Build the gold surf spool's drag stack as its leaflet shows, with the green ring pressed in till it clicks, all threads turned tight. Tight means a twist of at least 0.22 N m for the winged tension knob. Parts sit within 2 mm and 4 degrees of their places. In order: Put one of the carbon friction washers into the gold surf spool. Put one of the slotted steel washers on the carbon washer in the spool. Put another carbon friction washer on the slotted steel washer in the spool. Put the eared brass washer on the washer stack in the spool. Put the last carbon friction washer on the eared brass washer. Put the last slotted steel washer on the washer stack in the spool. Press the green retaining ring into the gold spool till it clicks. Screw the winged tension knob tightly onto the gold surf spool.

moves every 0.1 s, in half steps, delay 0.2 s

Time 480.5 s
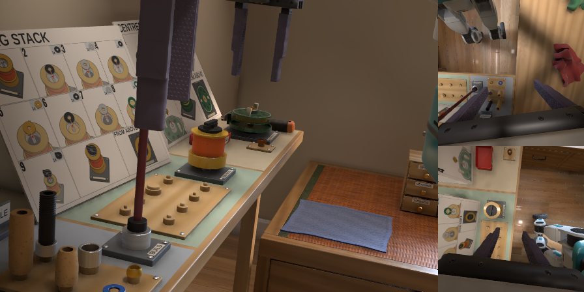C515 R523546533500600500594500466062e582490579 L493536397500600500490500401128e536479337

hold
hold
hold
hold
hold
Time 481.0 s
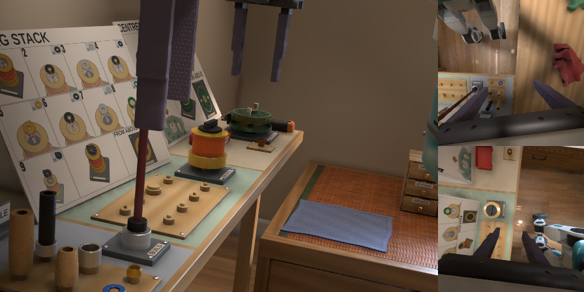C515 R523546533500600500594500466062e582490579 L493536397500600500490500401128e536479337

hold
hold
hold
hold
hold
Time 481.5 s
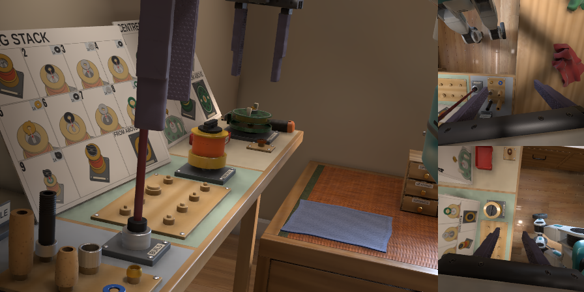C515 R523546533500600500594500466062e582490579 L493536397500600500490500401128e536479337

done
